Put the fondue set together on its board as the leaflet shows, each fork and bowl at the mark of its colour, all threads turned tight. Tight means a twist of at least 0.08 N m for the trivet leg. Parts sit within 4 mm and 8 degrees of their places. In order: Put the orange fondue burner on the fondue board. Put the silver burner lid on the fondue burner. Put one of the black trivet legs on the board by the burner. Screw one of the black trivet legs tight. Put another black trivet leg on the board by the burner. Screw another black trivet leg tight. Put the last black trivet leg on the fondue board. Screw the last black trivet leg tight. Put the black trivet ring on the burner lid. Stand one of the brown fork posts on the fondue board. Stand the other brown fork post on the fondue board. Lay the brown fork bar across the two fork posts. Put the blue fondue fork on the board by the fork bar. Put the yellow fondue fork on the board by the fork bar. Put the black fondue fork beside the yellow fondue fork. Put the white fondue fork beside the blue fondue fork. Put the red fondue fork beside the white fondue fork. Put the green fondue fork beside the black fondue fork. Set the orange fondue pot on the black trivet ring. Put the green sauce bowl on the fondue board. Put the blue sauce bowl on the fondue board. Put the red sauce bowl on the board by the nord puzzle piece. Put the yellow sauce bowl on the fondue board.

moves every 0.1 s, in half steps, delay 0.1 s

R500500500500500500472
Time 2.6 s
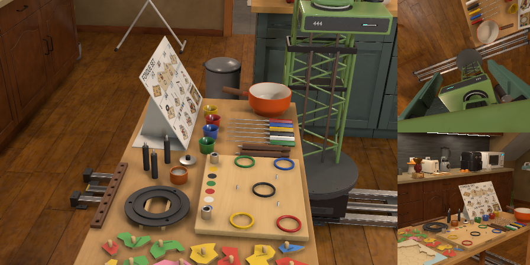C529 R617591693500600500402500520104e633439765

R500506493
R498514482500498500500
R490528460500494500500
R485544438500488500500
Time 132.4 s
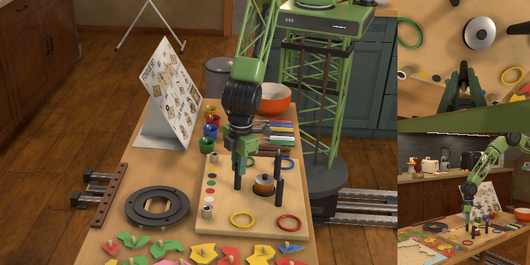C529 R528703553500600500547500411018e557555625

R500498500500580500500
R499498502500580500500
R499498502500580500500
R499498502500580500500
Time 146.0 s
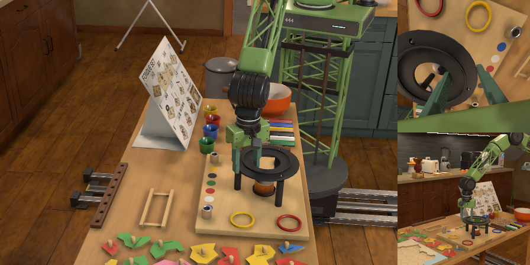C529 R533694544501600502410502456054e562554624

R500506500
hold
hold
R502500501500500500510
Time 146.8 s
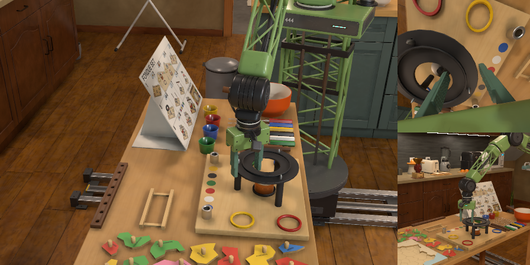C529 R533696544501600502410501456064e562555623

R500480500
R497470505500498500500
R491466513498496499500
R486470534496490495467
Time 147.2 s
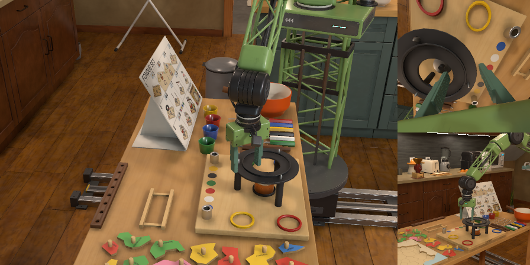C529 R532691545501600502411501455064e562552625

R480482564494480491500
R481490581491470487500
R488496585489462484500
R497500579489460484500
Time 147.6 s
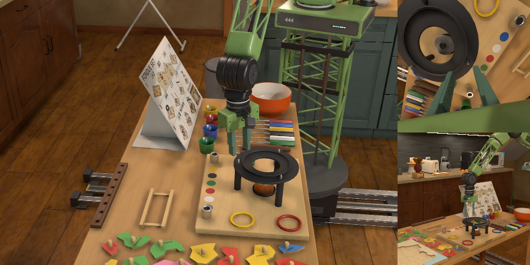C529 R529687559508600497420505440033e556541632

R504506574490460482500
R514510571490460482500
R517518570489460481500
R518522569488458482500
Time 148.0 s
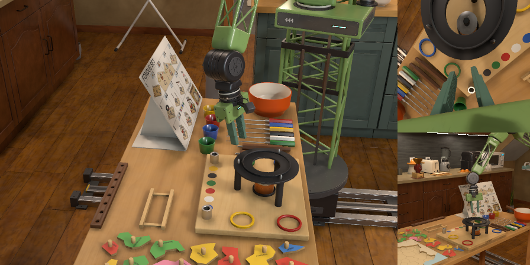C529 R531689575523597493443508418031e548534639

R520530572488456482500
R525538576489456481500
R526554581489454481500
R527568587489454481500
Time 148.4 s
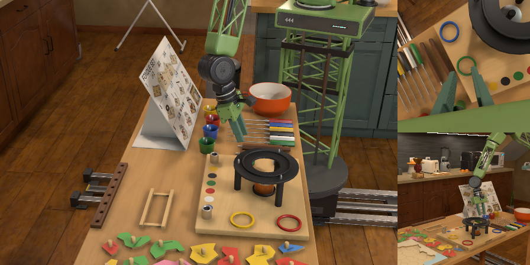C529 R535697591538592494473505404031e540536642

R522568576491466485500
R516560556495478490500
R514546530498488496500
R512532510
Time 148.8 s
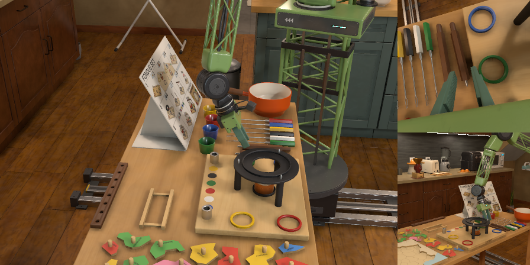C529 R540711606548588498496500400031e532546642

R508514503500500500500
hold
hold
hold
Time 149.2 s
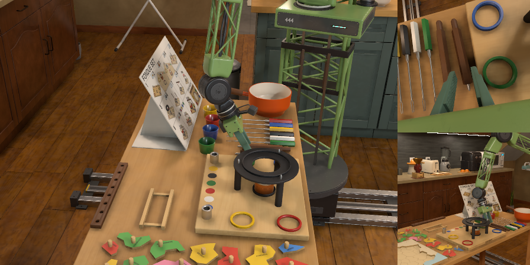C529 R541714606548588498497500400031e532549640

hold
R504510500
R510518499
R513526499
R513526499
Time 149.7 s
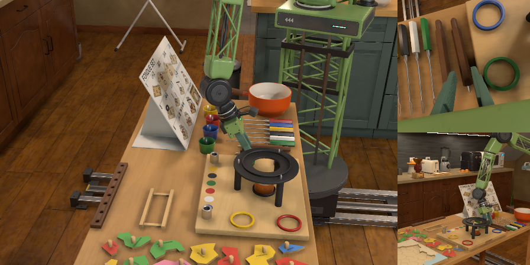C529 R542716606548588499497500400031e532551640

R512522500
R510516499
hold
R503504499
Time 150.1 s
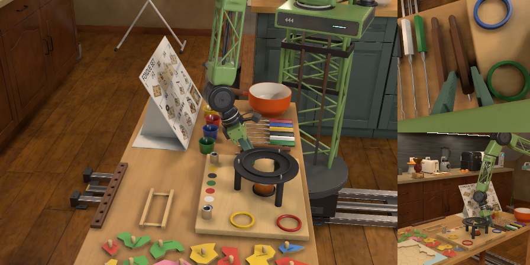C529 R545720606548588499497500400031e533555637

R500500500500500500469
R500500500
hold
hold
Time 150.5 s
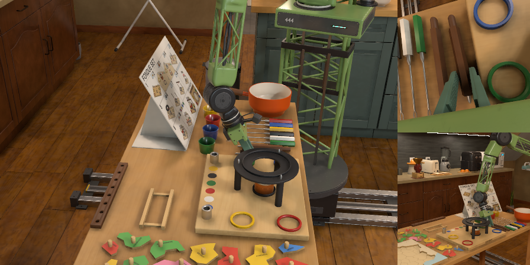C529 R545721606548588499497500400023e533555637

hold
hold
hold
hold
R500488500
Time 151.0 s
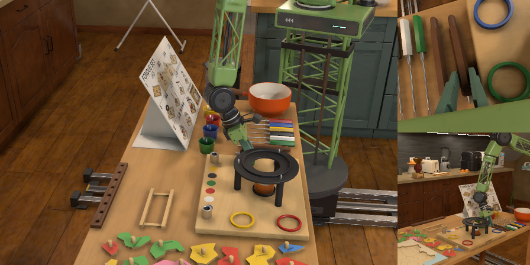C529 R545721606548588499497500400022e533555637

R498476499
R494468491499500502500
R487464480496498502500
R471460460497496505500
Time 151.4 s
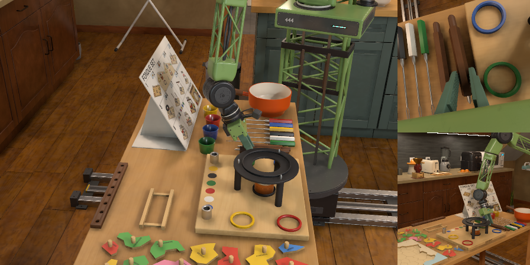C529 R544715605547588498497499400022e533551638

R456456443498494511500
R449452436505490515500
R447448438513486520500
R445452448520486527500
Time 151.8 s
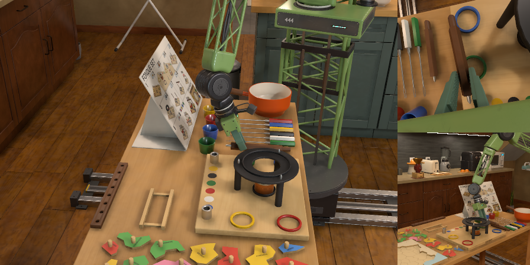C529 R534705593539592502503501400022e536546639

R446458463524486532500
R443460470526488538500
R437456469524492544500
R435452465522494550500
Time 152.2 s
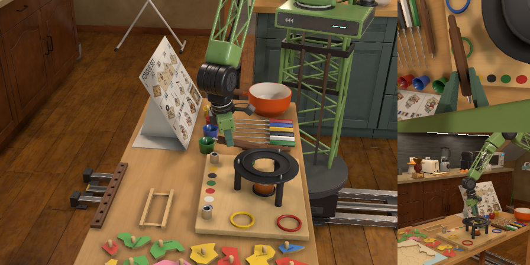C529 R522696585515597522510521403022e544544636

R431444453517494559500
R430438438512496563500
R434434422505496565500
R440432402498496570500
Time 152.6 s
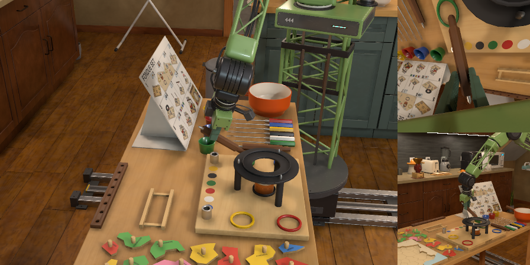C529 R507682573473591532500534406022e554545630

R456438381489494572500
R474448367482492569500
R494468363477492561500
R508490362474490555500
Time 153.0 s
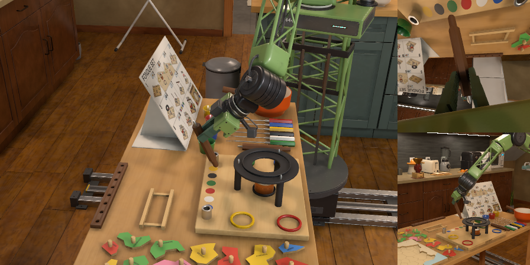C529 R498669547432569523489522403022e567555622

R514510378475490543500
R518522402479492529500
R513526435485494519500
R507530467
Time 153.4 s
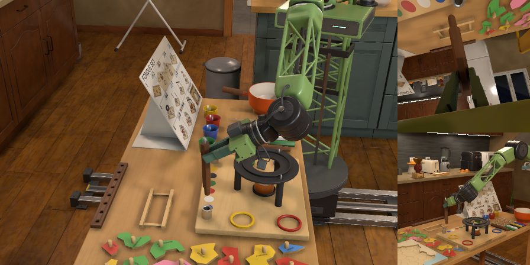C529 R501671523414550509491502400022e578576613

R503524488498498503500
hold
hold
hold
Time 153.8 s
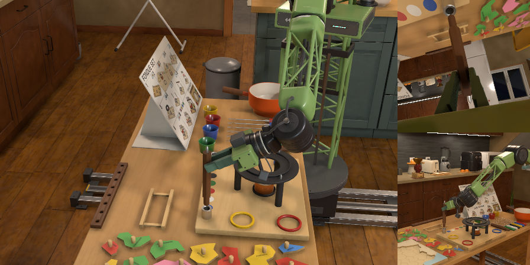C529 R502675520412548507492500400022e579584611

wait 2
R500510500
R500520500
R501526498
R501524498
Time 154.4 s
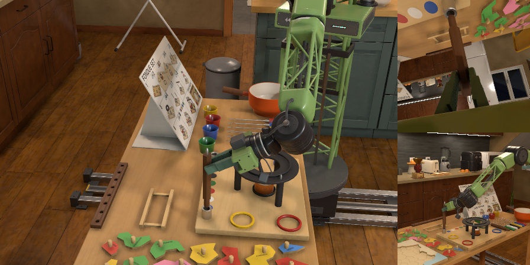C529 R502677520413548507492500400022e579585611

R500524500
R500526500
R500522500
R500518500
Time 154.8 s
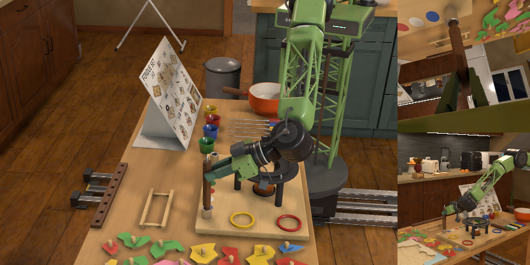C529 R502682520413548507492500400022e579590610

hold
hold
hold
R500502500500500500510
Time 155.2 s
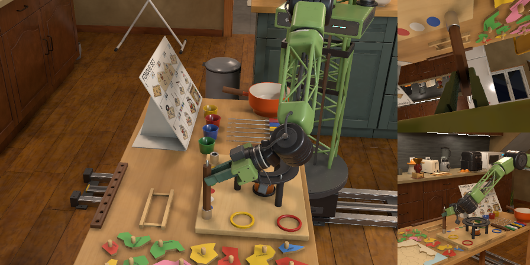C529 R502685520413548507492500400022e579592610

R500502500500500500509
hold
hold
R506496499
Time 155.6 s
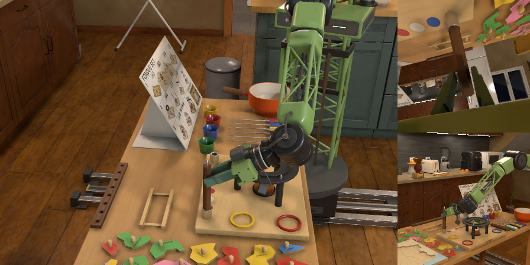C529 R502685520413548507492500400031e579592610

R516490498
R527482498
R536476499
R534470506504500493500
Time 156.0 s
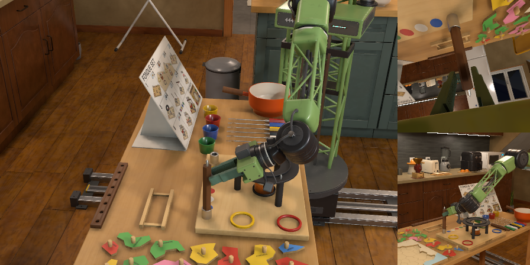C529 R506682519412548507492500400031e581590609

R529466521508500484500
R525468550514500471500
R527480584522500459500
R530500608527500451500
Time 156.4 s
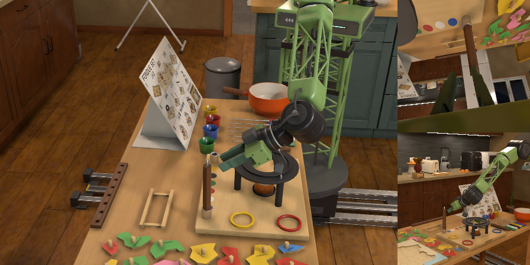C529 R513676527421560511493509401031e583575612

R537518624526500445500
R542530630522500440500
R550534630518500438500
R553538625512502437500
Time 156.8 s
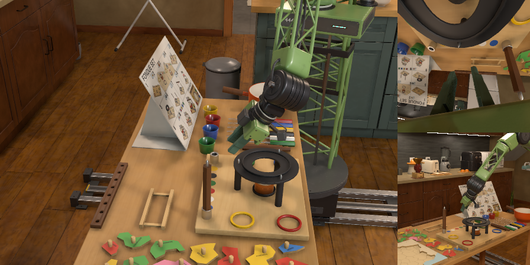C529 R521680554450583523502528404031e576551620

R560540617505504437500
R558538606498506437500
R551534590490508441500
R544532576483510449500
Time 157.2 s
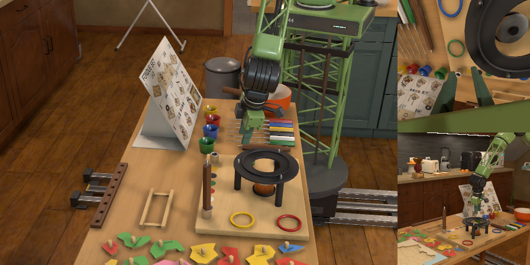C529 R534688578492597525513526404031e566538629

R533528564480512456500
R521530556478514464500
R509534556480516473500
R499536561481520481500
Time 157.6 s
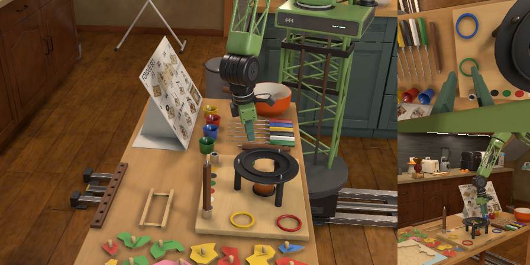C529 R540695591521597509509507401031e553533637

R495544566484520485500
R500554581490518489500
R507558588498516492500
R517552577504512493500
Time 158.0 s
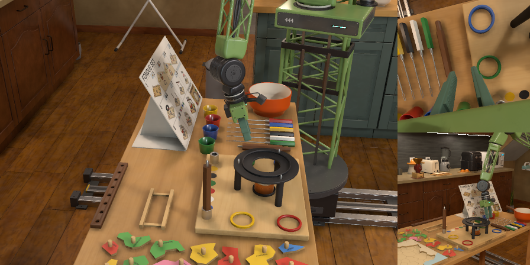C529 R540705608531595496495497400031e540535642

R520540558506506494500
R519530529
R513522509
hold
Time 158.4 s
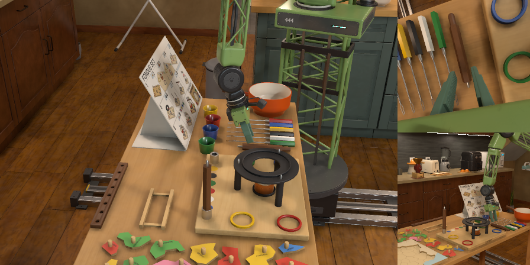C529 R544713618534594497491500400031e536541642

R500502500
hold
hold
hold
R503510499
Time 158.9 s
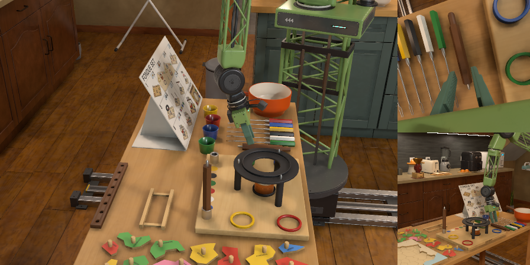C529 R544714618534594497491500400031e536542641

R507520497
R511526498
R510526499
R507524500
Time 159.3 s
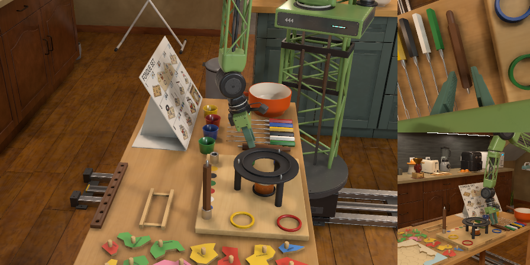C529 R546718617534594497491500400031e536545640

R506518502
R504508500
hold
hold
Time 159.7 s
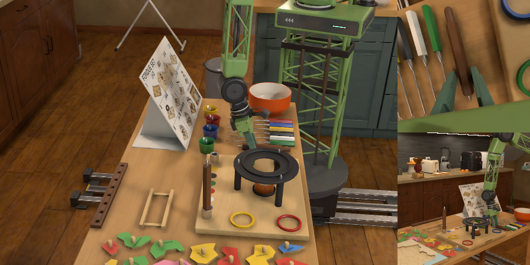C529 R547721617534594497491500400031e536549638

R500500500500500500469
hold
hold
hold
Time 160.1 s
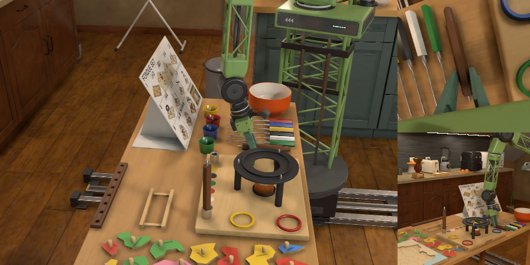C529 R547721617534594497491500400023e536549638

hold
hold
hold
hold
R500488500
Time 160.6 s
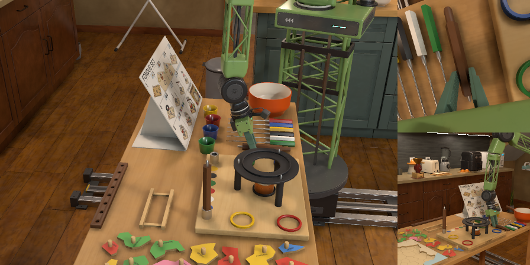C529 R547721617534594497491500400022e536549638

R498476499
R492470490497500501500
R486468474
R484454454
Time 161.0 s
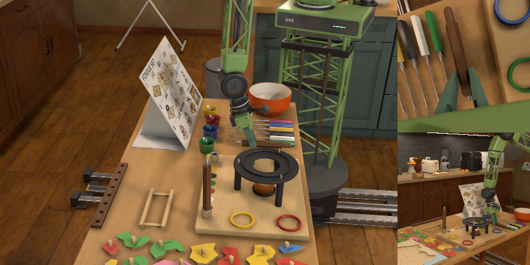C529 R546716616534594496491499400022e537545639

R487440439504500498500
R498440448514500497500
R507448467523498498500
R506456483530498505500
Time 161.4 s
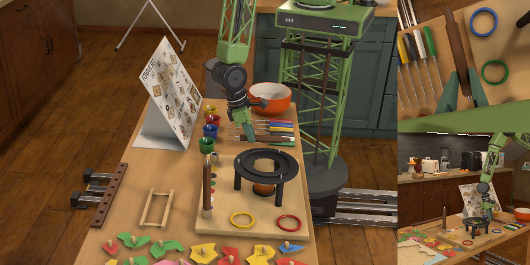C529 R544705605535594503491506401022e541538640

R499462494537500512500
R488466500539500520500
R475466503538502529500
R465464503538502537500
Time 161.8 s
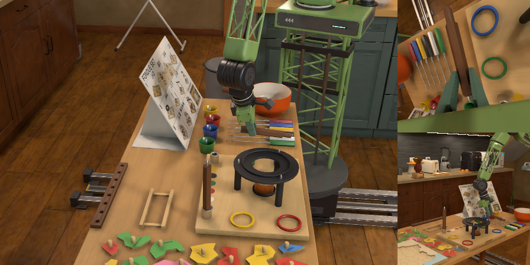C529 R543697604527593525490528405022e550536637

R451462495536504547500
R442458484532504557500
R436450473526504567500
R433446464518504571500
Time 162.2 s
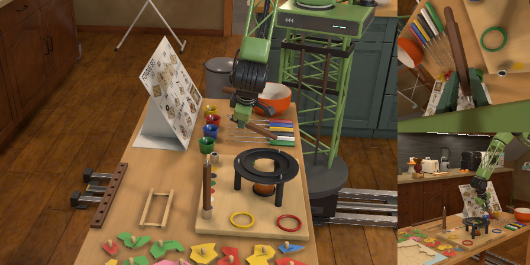C529 R531686602492586551471547416022e559537632

R437444457511502576500
R443446456507500578500
R452458464502498578500
R455472478501496577500
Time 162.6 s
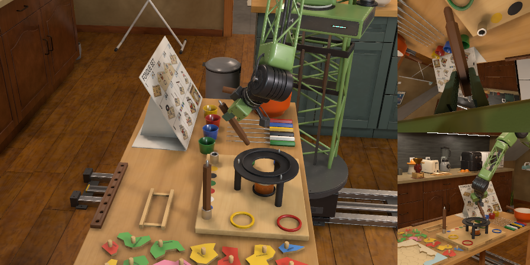C529 R518674592450565557447529420022e570542626

R458486492500494567500
R460502500499494554500
R471512505498496532500
R486520507500498514500
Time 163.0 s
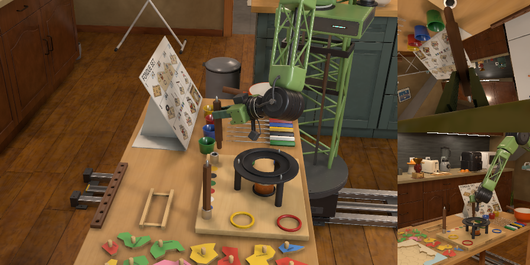C529 R509672591425537554442502418022e574552620

R496514507
hold
hold
R500502500
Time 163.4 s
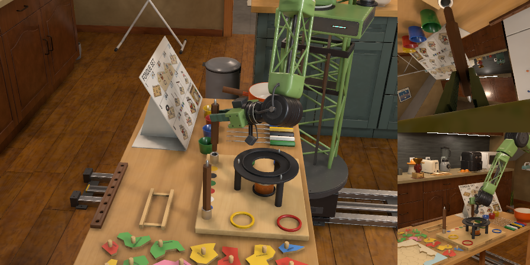C529 R508674592423535554443500418022e574556619

R500502500
hold
hold
hold
R500510500
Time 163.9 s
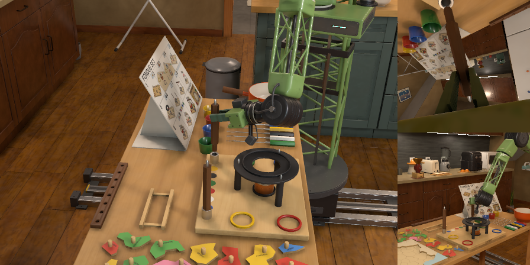C529 R508674592423535554443500418022e574556619

R497520501
R497524501
R500524500
R500524500
